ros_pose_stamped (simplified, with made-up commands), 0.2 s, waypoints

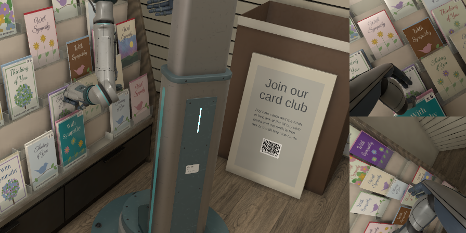R 343 -22 855, 7 99 -14, 87 -13 -48, 93, tips 15 -10 122, 21 103 119, 4 105 123, -13 105 119, -28 101 98. L 224 287 521, 50 6 -87, -71 -54 -45, 26, tips 15 -27 122, 23 -68 123, 7 -68 123, -9 -32 78, -19 -32 70. Camera -1293 626 1307, 80 -39 -46, -38 -92 10
right_pose: {position: {x: 0.3429, y: -0.0219, z: 0.8551}, orientation: {x: -0.664, y: -0.360, z: -0.352, w: 0.552}}
right_gripper: {position: 0.0931}
right_thumb: {thumb_x: 0.0148, thumb_y: -0.0097, thumb_z: 0.1220}
right_index: {index_x: 0.0213, index_y: 0.1034, index_z: 0.1191}
right_middle: {middle_x: 0.0039, middle_y: 0.1051, middle_z: 0.1229}
right_ring: {ring_x: -0.0126, ring_y: 0.1054, ring_z: 0.1195}
right_little: {little_x: -0.0284, little_y: 0.1015, little_z: 0.0984}
left_pose: {position: {x: 0.2243, y: 0.2874, z: 0.5211}, orientation: {x: -0.851, y: 0.457, z: -0.213, w: 0.147}}
left_gripper: {position: 0.0264}
left_thumb: {thumb_x: 0.0149, thumb_y: -0.0265, thumb_z: 0.1219}
left_index: {index_x: 0.0233, index_y: -0.0679, index_z: 0.1232}
left_middle: {middle_x: 0.0067, middle_y: -0.0680, middle_z: 0.1229}
left_ring: {ring_x: -0.0088, ring_y: -0.0316, ring_z: 0.0780}
left_little: {little_x: -0.0186, little_y: -0.0320, little_z: 0.0703}

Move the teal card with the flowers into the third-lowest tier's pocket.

right_pose: {position: {x: 0.3429, y: -0.0218, z: 0.8541}, orientation: {x: -0.664, y: -0.360, z: -0.353, w: 0.552}}
left_pose: {position: {x: 0.2212, y: 0.2983, z: 0.5031}, orientation: {x: -0.852, y: 0.457, z: -0.211, w: 0.146}}
left_gripper: {position: 0.0262}
left_thumb: {thumb_x: 0.0150, thumb_y: -0.0261, thumb_z: 0.1215}
left_index: {index_x: 0.0235, index_y: -0.0678, index_z: 0.1235}
left_middle: {middle_x: 0.0067, middle_y: -0.0678, middle_z: 0.1229}
left_ring: {ring_x: -0.0089, ring_y: -0.0315, ring_z: 0.0775}
left_little: {little_x: -0.0178, little_y: -0.0324, little_z: 0.0707}
